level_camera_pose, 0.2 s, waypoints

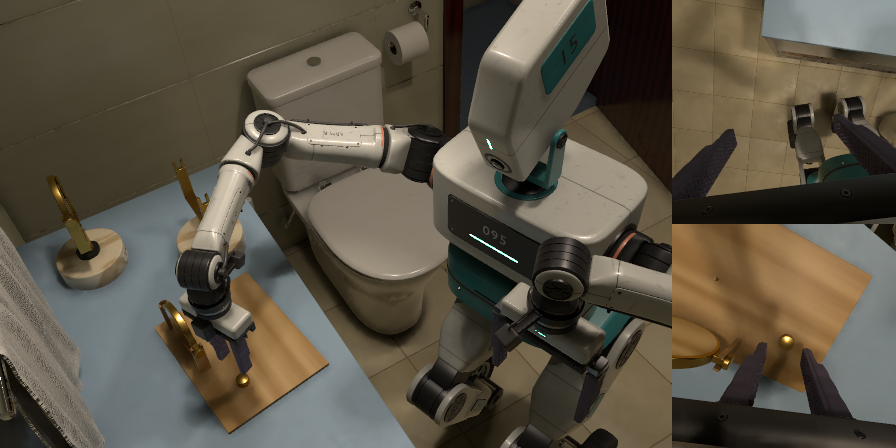R -304 1083 723, 0 100 1, 81 1 -58, 45. L 201 924 544, 0 100 0, -70 0 71, 128. Base. Camera 1928, -8 72 69, 99 11 0
R424771431500600501581501442045 L550731386500600500430500571128 B500500500

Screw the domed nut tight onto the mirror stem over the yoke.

R424780430500600500582500443045
